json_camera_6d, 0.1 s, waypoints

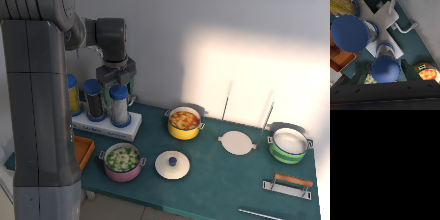R -145 -44 958, -4 71 71, 76 -44 48, 74. Camera 1602, 4 -71 -70
{"arm": {"position": [-0.145, -0.044, 0.958], "rotation": [-0.651, -0.552, 0.521, 0.758, -0.440, 0.481], "gripper": 0.074}}

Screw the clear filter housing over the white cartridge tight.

{"arm": {"position": [-0.144, -0.048, 0.953], "rotation": [-0.645, -0.555, 0.525, 0.763, -0.436, 0.477], "gripper": 0.074}}
